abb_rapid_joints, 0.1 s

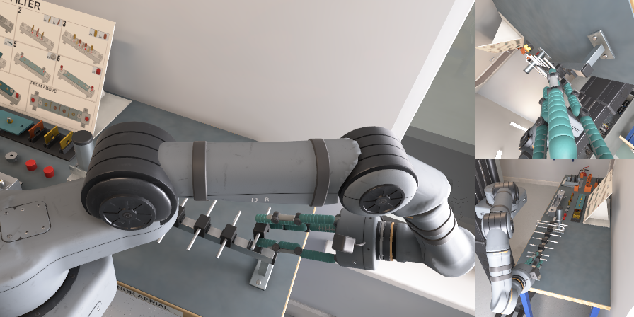R joints 41 25 77 63 -26 131 -123, 364 -253 979, -1 92 -39, 1 -39 -92, 37. Torso joints 844. Base. Camera -102 -303 1586, 70 19 -69, 37 -92 11
MoveAbsJ [41.0,24.8,77.4,63.0,-25.5,131.0,-122.8], vmax, fine, tool0;
g_MoveTo 37.2;
Set_torso [844.3];
Set_base [0.0,0.0,0.0];

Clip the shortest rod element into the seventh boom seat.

MoveAbsJ [40.4,26.9,77.0,65.7,-25.5,128.1,-123.1], vmax, fine, tool0;
g_MoveTo 0.0;
Set_base [0.0,0.2,0.0];
